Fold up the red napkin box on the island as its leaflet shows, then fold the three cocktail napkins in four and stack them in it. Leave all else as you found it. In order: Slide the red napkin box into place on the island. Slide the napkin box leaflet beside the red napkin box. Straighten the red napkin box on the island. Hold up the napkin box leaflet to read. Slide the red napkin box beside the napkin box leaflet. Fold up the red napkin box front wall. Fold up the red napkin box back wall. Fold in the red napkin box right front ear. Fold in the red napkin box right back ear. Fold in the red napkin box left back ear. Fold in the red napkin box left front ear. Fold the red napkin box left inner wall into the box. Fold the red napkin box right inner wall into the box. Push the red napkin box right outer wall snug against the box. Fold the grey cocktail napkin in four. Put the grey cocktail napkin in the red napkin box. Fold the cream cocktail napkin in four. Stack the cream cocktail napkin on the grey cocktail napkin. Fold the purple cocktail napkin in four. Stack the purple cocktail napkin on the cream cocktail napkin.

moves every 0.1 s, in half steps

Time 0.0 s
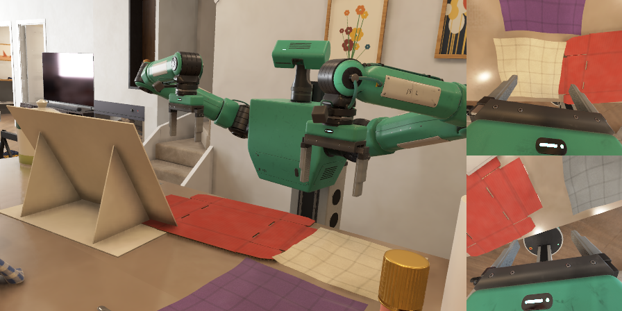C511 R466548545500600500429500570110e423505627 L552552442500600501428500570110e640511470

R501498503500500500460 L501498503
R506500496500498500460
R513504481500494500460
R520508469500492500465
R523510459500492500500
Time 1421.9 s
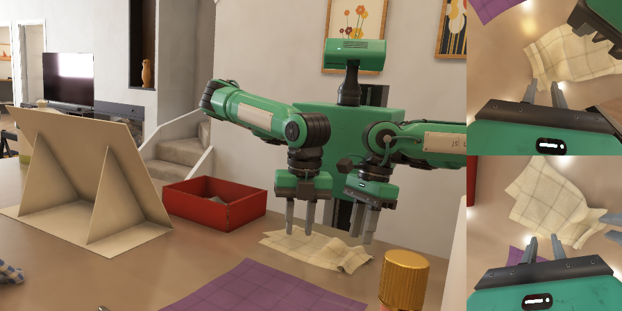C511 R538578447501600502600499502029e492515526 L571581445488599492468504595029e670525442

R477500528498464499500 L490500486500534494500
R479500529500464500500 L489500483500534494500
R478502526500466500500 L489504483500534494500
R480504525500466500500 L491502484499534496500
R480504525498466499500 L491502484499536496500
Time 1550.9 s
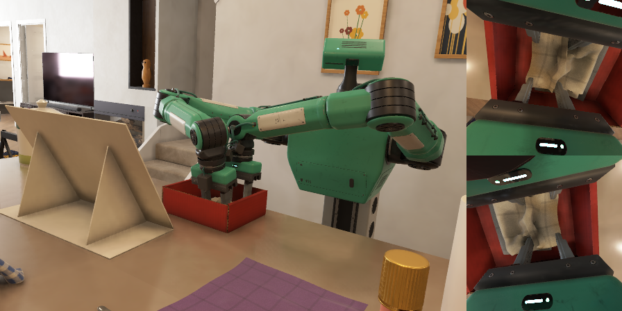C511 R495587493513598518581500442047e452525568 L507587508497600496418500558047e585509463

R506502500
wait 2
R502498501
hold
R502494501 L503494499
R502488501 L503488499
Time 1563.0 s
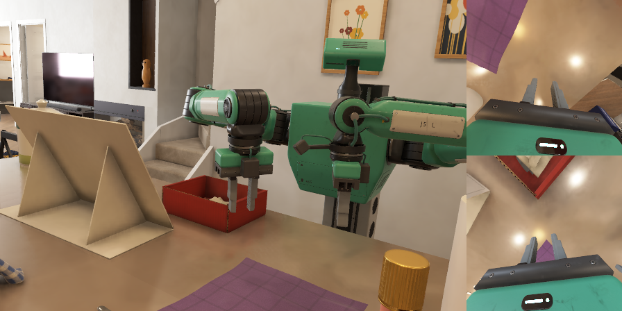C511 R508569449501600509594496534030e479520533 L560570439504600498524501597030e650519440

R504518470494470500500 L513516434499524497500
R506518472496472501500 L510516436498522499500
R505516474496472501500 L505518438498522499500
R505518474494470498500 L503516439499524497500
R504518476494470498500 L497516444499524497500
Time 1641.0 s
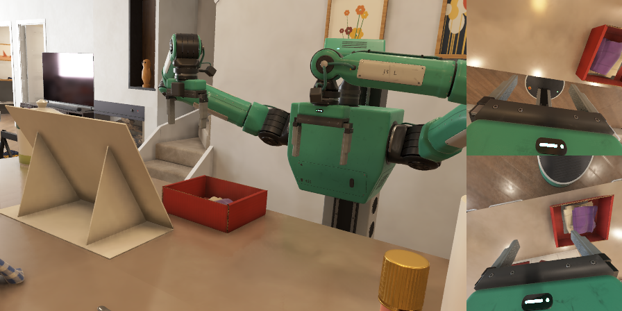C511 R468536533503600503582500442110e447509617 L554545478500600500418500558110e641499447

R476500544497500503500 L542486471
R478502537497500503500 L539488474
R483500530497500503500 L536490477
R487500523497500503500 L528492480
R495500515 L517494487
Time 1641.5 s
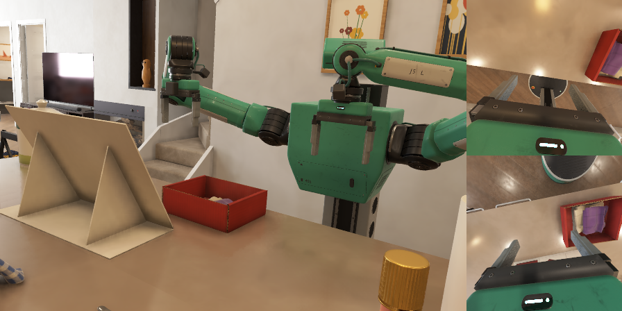C511 R462537542501600500582500442110e447514628 L563542471500600501418499558110e652502446

L508498496
R502498501
hold
hold
hold
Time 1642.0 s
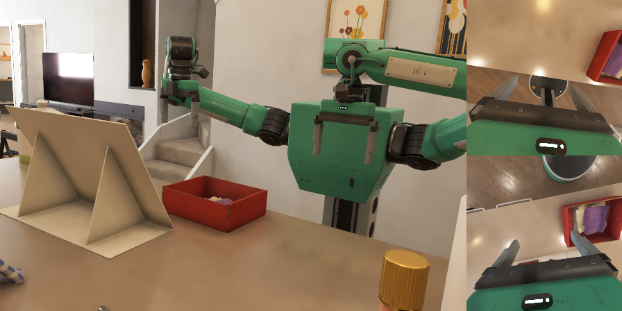C511 R461537542500600500582500442110e447515628 L564542470500600500418500558110e653502446

hold
hold
hold
hold
hold
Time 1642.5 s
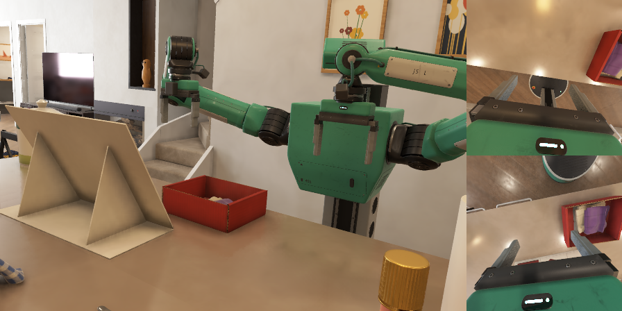C511 R461537542500600500582500442110e447515628 L564542470500600500418500558110e653502446

done
